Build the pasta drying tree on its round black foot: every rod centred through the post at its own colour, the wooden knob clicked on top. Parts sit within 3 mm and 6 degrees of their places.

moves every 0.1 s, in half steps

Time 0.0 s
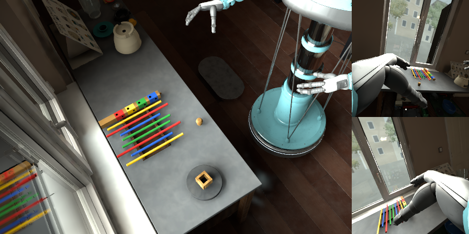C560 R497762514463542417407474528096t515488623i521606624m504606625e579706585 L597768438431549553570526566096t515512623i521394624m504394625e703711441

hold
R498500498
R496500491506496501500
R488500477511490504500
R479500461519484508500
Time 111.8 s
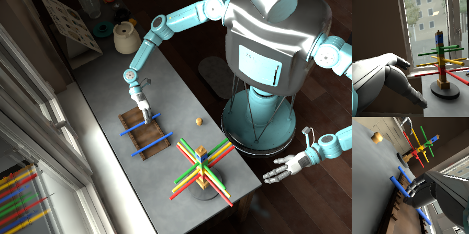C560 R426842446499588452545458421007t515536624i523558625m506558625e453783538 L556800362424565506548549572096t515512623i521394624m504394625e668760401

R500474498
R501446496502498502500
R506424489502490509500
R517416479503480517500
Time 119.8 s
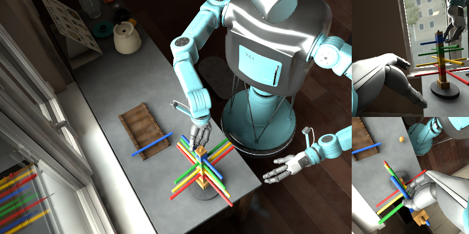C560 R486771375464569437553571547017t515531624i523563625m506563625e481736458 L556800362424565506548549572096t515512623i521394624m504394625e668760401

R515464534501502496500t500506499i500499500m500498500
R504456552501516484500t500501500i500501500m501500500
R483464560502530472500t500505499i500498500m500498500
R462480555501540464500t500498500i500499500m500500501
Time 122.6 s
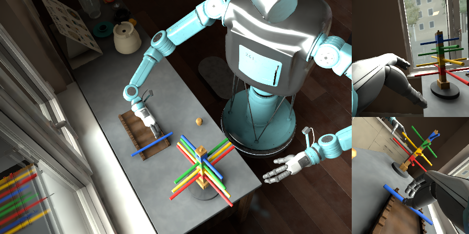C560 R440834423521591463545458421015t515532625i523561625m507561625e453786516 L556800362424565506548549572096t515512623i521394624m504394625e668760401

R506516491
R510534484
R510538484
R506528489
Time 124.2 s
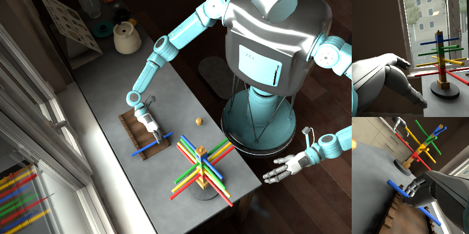C560 R442841420521591463545458421009t515535625i524559626m507559626e456789510 L556800362424565506548549572096t515512623i521394624m504394625e668760401

Rt501513495i499495498m499495497
Rt501514495i499494498m499494497
Rm499493497
hold
hold
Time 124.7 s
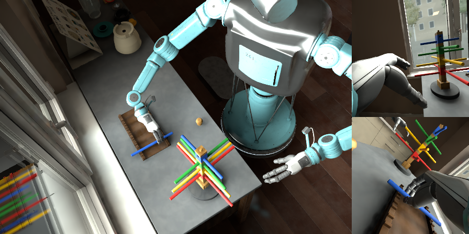C560 R442841420521591463545458421007t515537624i524559625m506559625e456789510 L556800362424565506548549572096t515512623i521394624m504394625e668760401

R500476500
R502450498
R512430500
R526420503498498498500
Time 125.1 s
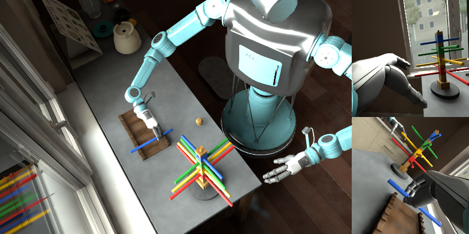C560 R443830420521591463545458421007t515537624i524559625m506558625e454786515 L556800362424565506548549572096t515512623i521394624m504394625e668760401

R552418507495498497500e481476551
R574418509491496494500e484478556
R587420512491496494500e487480551
R590420510491496494500e490480541
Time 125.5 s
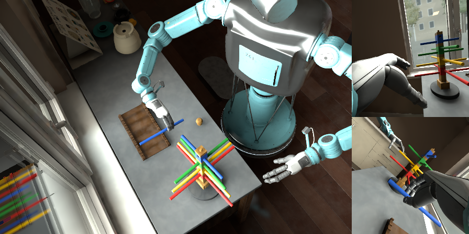C560 R459813422525588459545452425007t515537624i524559625m506558625e450781526 L556800362424565506548549572096t515512623i521394624m504394625e668760401

R591420507491494492500e492478531
R591422505491494492500
R594424501489494494500
R595426497489494494500
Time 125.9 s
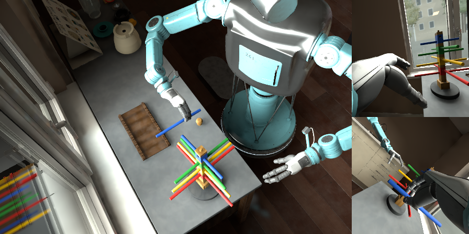C560 R479796422530584454546445430007t515537624i524559625m506558625e448777530 L556800362424565506548549572096t515512623i521394624m504394625e668760401

R596430489491494494500
R597434483491496492500
R597436477491496492500
R598438471491494494500
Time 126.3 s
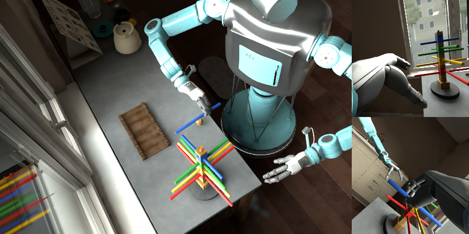C560 R500782418535579450546439435007t515537624i524559625m506558625e447775524 L556800362424565506548549572096t515512623i521394624m504394625e668760401

R599442465489494494500
R600446461489496492500
R598446459491496492500
R593450454491496494500
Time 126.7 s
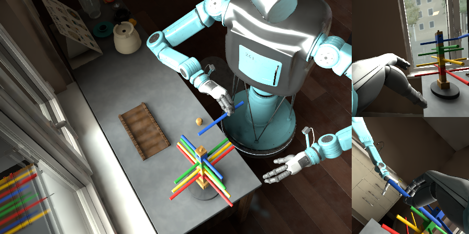C560 R522770410541574446545433441007t515537624i524559625m506558625e450777506 L556800362424565506548549572096t515512623i521394624m504394625e668760401

R571462445491496494500t501512496i499493497e533504411
R543474440e529496428
R505490444496498497500e517490457
R480502457e503488484
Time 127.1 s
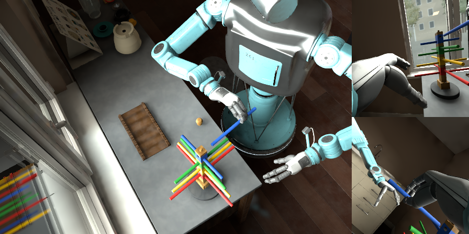C560 R529765398544571445544430444007t515536624i524558625m506558625e456776490 L557800362424565506548549572096t515512623i521394624m504394625e668760401

R471506472
R475504481
R486500489
hold
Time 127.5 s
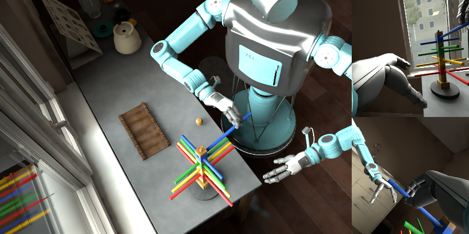C560 R525766394544571445544429445007t515536624i524558625m506558625e456774490 L556800362424565506548549572096t515512623i521394624m504394625e668760401

hold
hold
hold
R500500500497502504500
R498500500497504505500
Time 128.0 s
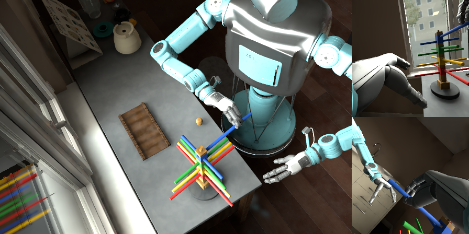C560 R524766394542571443545429445007t515536624i524558625m506558625e456774490 L556800362424565506548549572096t515512623i521394624m504394625e668760401

R496500499497502504500
R496498497
R495500495
R495500495
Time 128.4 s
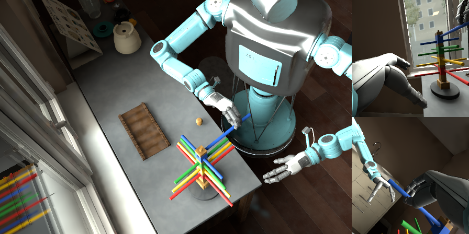C560 R523766393542571443545429445007t515536624i524558625m506558625e456774490 L556800362424565506548549572096t515512623i521394624m504394625e668760401

R491500492
R488500491
R491500494
hold
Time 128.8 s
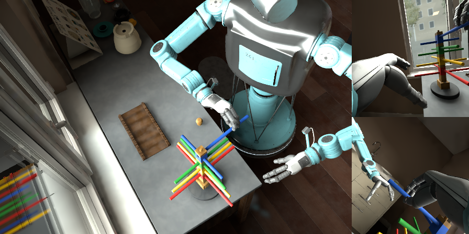C560 R522766392542571443545429445007t515536624i524558625m506558625e455774490 L556800362424565506548549572096t515512623i521394624m504394625e668760401

hold
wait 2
R486500489
R472500476
R458500465
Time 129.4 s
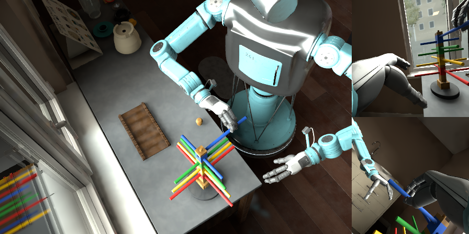C560 R519766390542571443545429445007t515536624i524558625m506558625e455773489 L556800362424565506548549572096t515512623i521394624m504394625e668760401

R451500459
R446500456
R444500456
R446500456
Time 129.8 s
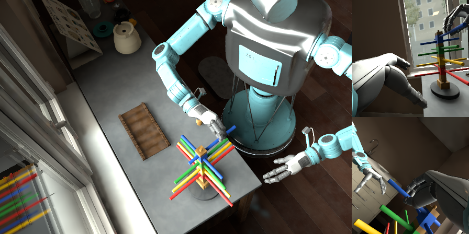C560 R508766380542571443545429446007t515536624i524558625m506558625e458773485 L556800362424565506548549572096t515512623i521394624m504394625e668760401

R449500459500502500500
R461500470
R475500481
R488500491
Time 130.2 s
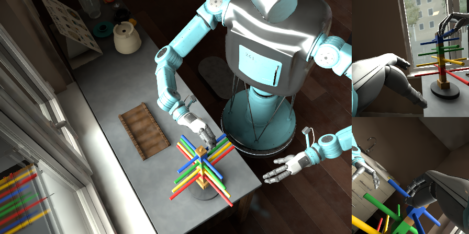C560 R499766374542570443544429445007t515536624i524558625m506558625e461772480 L556800362424565506548549572096t515512623i521394624m504394625e668760401

hold
hold
hold
hold
Rt500506498i499497499m500497498
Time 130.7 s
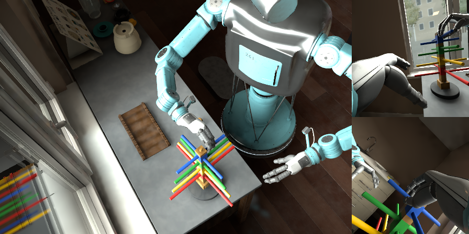C560 R499766373541571443544429445007t515536624i524558625m506558625e461772480 L556800362424565506548549572096t515512623i521394624m504394625e668760401

Rt500499500i500499500m500499500
Ri500501500m500501500
Rt500499500i500502500m500502500
Rt500499500i500503500m500503500
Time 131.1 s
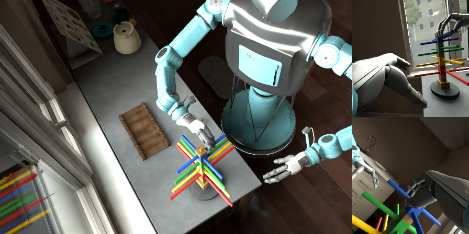C560 R499766373541571443544429445011t515534625i524560625m506560625e461772480 L556800362424565506548549572096t515512623i521394624m504394625e668760401

Rt500498500i500503500m500503500
Rt500497500
Rm500502500
hold
hold
Ri500501501
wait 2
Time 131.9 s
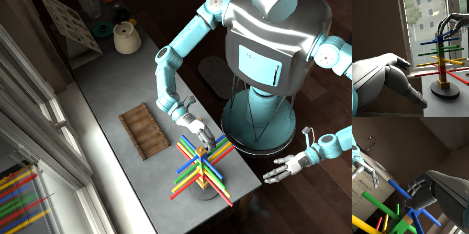C560 R499766373541571443544429445018t515531625i524563626m506563625e461772480 L556800362424565506548549572096t515512623i521394624m504394625e668760401

R489482514t500494500i500505500m500505500
R479468532500498502500t500489500i500510500m500511500
R476476558498496508500t500488500i500512500m500512500e464488546
R479500579497492516500e458498567
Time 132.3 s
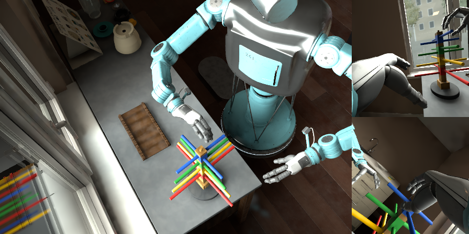C560 R495762382539572443548431447040t515520625i524574626m506574625e457770485 L556800362424565506548549572096t515512623i521394624m504394625e668760401

R487534591493488525500
R495564595492486531500
R499576596493486533500
R501578596493486535500
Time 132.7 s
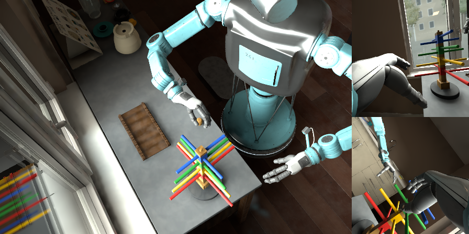C560 R493775403528576441567441456044t515518625i524576626m506576625e450775503 L556800362424565506548549572096t515512623i521394624m504394625e668760401

R503578595491484535500
R501578594491484533500
R501578596493484533500e495502595
R501578596493484533500e498492598
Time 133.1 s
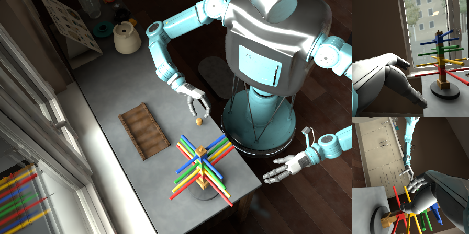C560 R492791423515577438585458468044t515518625i524576626m506576625e448778523 L556800362424565506548549572096t515512623i521394624m504394625e668760401

R501578596493484533500e502486597
R501578594493486533500
R501580594493486533500
R501578594491486533500
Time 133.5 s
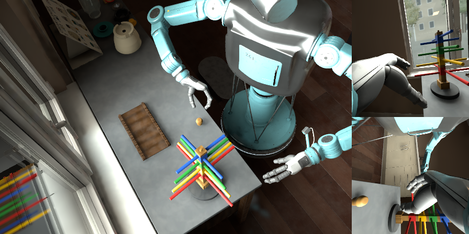C560 R492808443502575434595479479044t515518625i524576626m506576625e450774544 L556800362424565506548549572096t515512623i521394624m504394625e668760401

R498582587491486533500
R497586573494486531500
R498584538495488524500
R496574507497492516500
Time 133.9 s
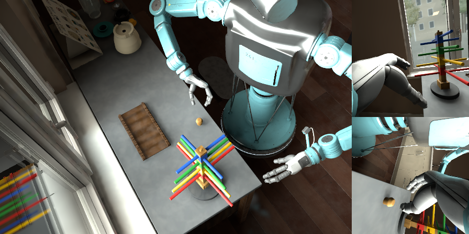C560 R491826455494571430599497489044t515518625i524576626m506576625e452769555 L556800362424565506548549572096t515512623i521394624m504394625e668760401

R496552489498496510500
R497530483
R499514487502500500500
hold
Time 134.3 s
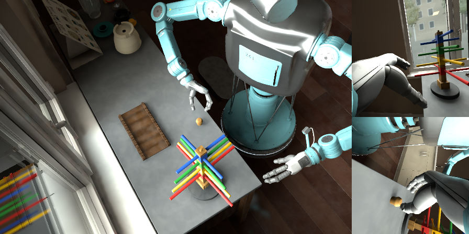C560 R491832452493571430599500490044t515518625i524576626m506576625e454776553 L556800362424565506548549572096t515512623i521394624m504394625e668760401

hold
R500498500
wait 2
R497514483
R494528468
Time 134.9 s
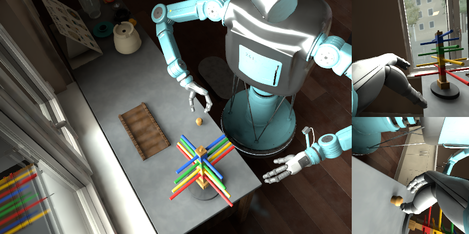C560 R490833450493571430599500490044t515518625i524576626m506576625e454777552 L556800362424565506548549572096t515512623i521394624m504394625e668760401

R496536462
R497534465
R497530473e504524472
R496522479
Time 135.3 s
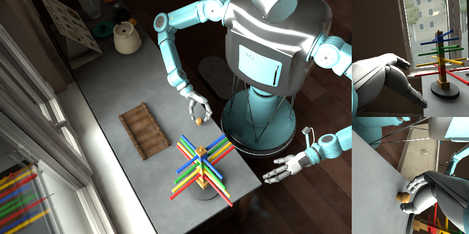C560 R489840443493571430599500490044t515518625i524576626m506576625e456785545 L556800362424565506548549572096t515512623i521394624m504394625e668760401

R499512487
hold
hold
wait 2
Rt500507500i500494500m500495500
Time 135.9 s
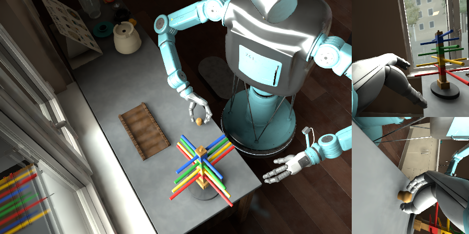C560 R489841442493571430599500489044t515518625i524576626m506576625e456786543 L556800362424565506548549572096t515512623i521394624m504394625e668760401

hold
Rt500506500i500494500m500495500
Rt500505500i500493500m500495500
Rt500505500i500493500m500495500
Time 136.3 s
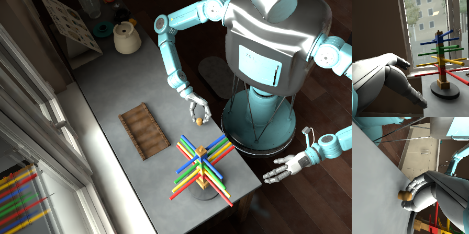C560 R489841442493571430599500489029t515525625i524568626m506569625e456786543 L556800362424565506548549572096t515512623i521394624m504394625e668760401

Rt500502500i500498500m500495500
Rt501500499m500495500
Rm500495500
Rt501507499i499494499m500499500
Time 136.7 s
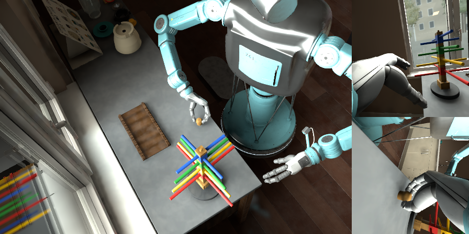C560 R489841442493571430599500489027t515524624i524567626m506565626e456786543 L556800362424565506548549572096t515512623i521394624m504394625e668760401

Rt501515497i499491498m500497498
Rt501517497i499491498m500496498
Rm500495498
Rm500495498
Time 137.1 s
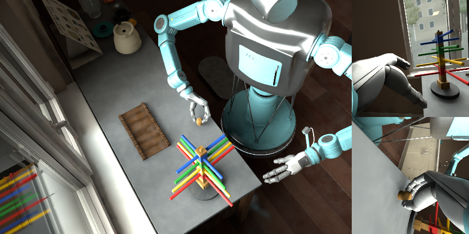C560 R489841442493571430599500489024t515527625i525566626m506565625e456786543 L556800362424565506548549572096t515512623i521394624m504394625e668760401

hold
hold
R498474500
R499444496
R501418486t502515496i498490497
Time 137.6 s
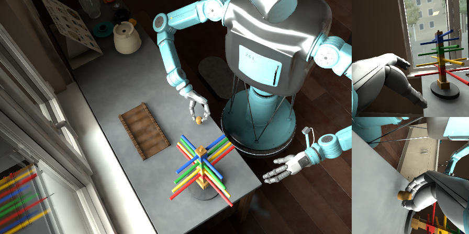C560 R489835442493571430599500489024t515527625i525566626m506565625e454784544 L556800362424565506548549572096t515512623i521394624m504394625e668760401

R501406474t502516495m500494497
R499398455
R500396439m500495498
R502396429
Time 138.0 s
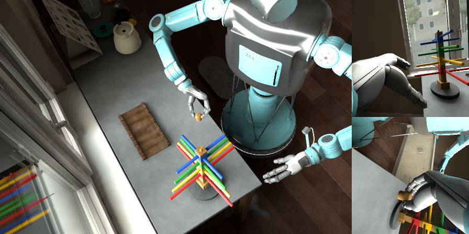C560 R489814433493571430599500489024t515527624i524566626m506565625e451780535 L556800362424565506548549572096t515512623i521394624m504394625e668760401

R503398425
R502398423t502518495i498489497m500494498
R502398423t502519495i498488497m499493498
R502400423m499493497e496462403
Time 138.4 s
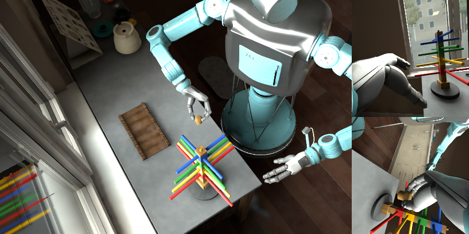C560 R490792417493571430599500490024t515527624i524566626m506565625e449777515 L556800362424565506548549572096t515512623i521394624m504394625e668760401

R501400425
R501398425m500493497
R501398425
R502398423
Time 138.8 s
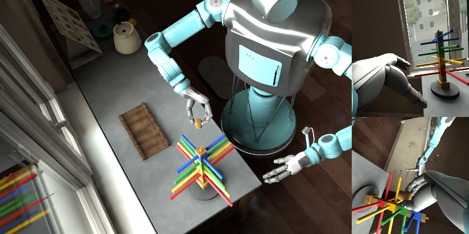C560 R490770401493571430599500490024t515527624i524566626m506565625e450766494 L556800362424565505548549572096t515512623i521394624m504394625e668760401

R502400423
R502400423
R502404421
R503420417
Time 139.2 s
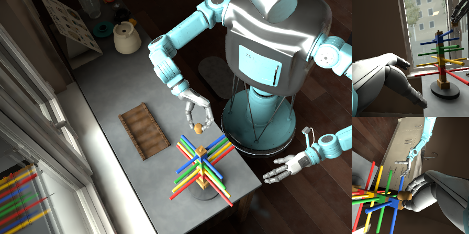C560 R491749384493571430600500490024t515527624i524566626m506565625e459750475 L556800362424565505548549572096t515512623i521394624m504394625e668760401

R501444416498502502500
R501484427
R500518443
R497532467
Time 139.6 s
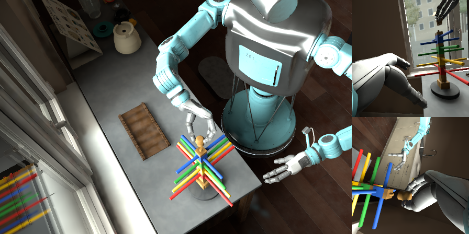C560 R492744369493571430599500490024t515527624i524566626m506565625e471741464 L557800362424565506548549572096t515512623i521394624m504394625e668760401

R496530489
R498518500
hold
hold
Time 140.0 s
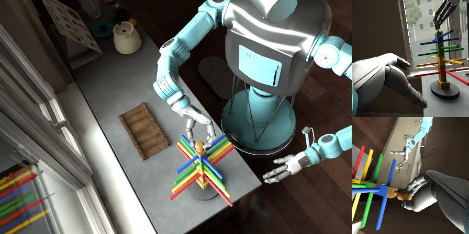C560 R491748367492571430599500489024t515527624i524566626m506565625e471743464 L556800362424565506548549572096t515512623i521394624m504394625e668760401

hold
R500500500
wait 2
R502500500
R504502503
R502508502
R500512502t501519494i498488496m500494498
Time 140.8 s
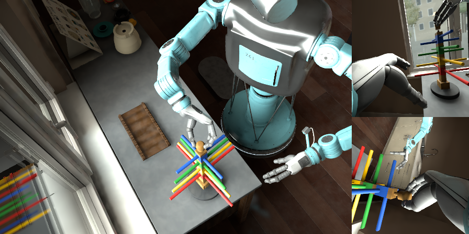C560 R492748367492571430599500489024t515527624i524566626m506565625e471744464 L556800362424565506548549572096t515512623i521394624m504394625e668760401

R500514500
R500514500
hold
hold
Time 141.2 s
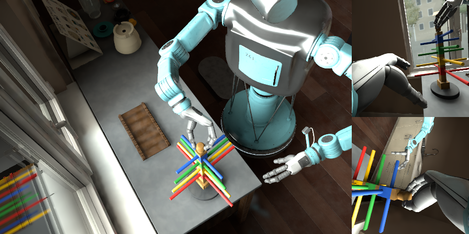C560 R492751368492571430599500489024t514527624i524566626m506565625e470746464 L556800362424565506548549572096t515512623i521394624m504394625e668760401

hold
R500500500
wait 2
R500506500t503527491i498484495m500490496
R500514500t503529490i497483495m500489496e495504505
R500518500i497483494m500488495
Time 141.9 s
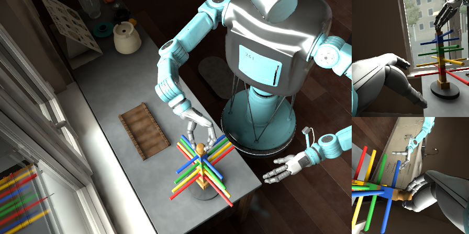C560 R492753367492570429599500489023t513528624i524565626m506565625e470746465 L556800362424565506548549572096t515512623i521394624m504394625e668760401

R500518500t504529489
R500524500
R498526498
R496526497t507530490
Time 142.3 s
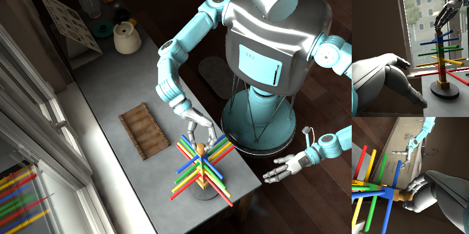C560 R492753368493569428599499489023t511527624i524564625m506565624e469748465 L557800362424565506548550572096t515512623i521394624m504394625e668760401

R496524497
R496518497
R496512497
R498508498
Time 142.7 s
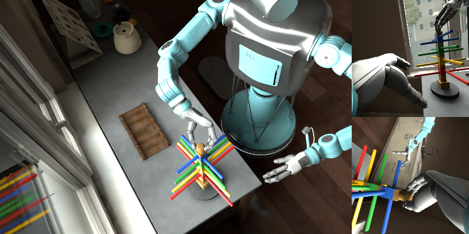C560 R492753368492570429599500489023t512527624i524564625m506564624e469747465 L557800362424565506548549572096t515512623i521394624m504394625e668760401

R498502498
R498496498
R500492498t505530489i497485495
R500492500
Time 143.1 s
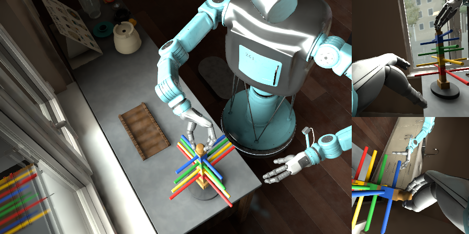C560 R492753367492571430599500489023t513527624i524565625m506565625e470746465 L556800361424565506548549572096t515512623i521394624m504394625e668760401

hold
hold
hold
hold
R502492500
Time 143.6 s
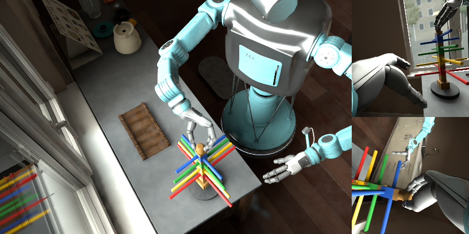C560 R492752367492571430599500489023t513527624i524565625m506565625e470746465 L556800361424565506548549572096t515512623i521394624m504394625e668760401

R502490500
R502492502
R500496502
hold
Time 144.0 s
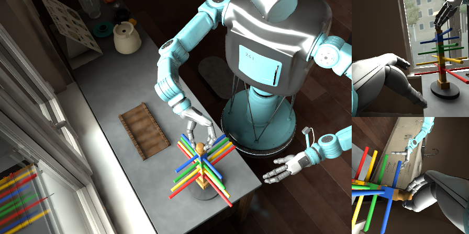C560 R492751367492571430599500489023t513527624i524565625m506565625e470745464 L556800362424565506548549572096t515512623i521394624m504394625e668760401

Rt503529489
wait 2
R500506500
R502512500
hold
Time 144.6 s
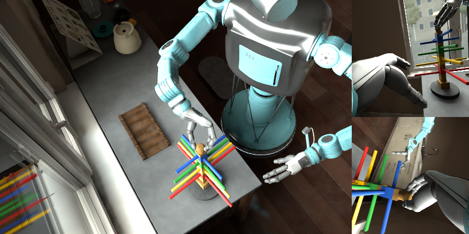C560 R492753367492571430599500489023t513528624i524565625m506565625e470746465 L556800362424565506548549572096t515512623i521394624m504394625e668760401

R500500502
R500496502
hold
hold
Rt502529490
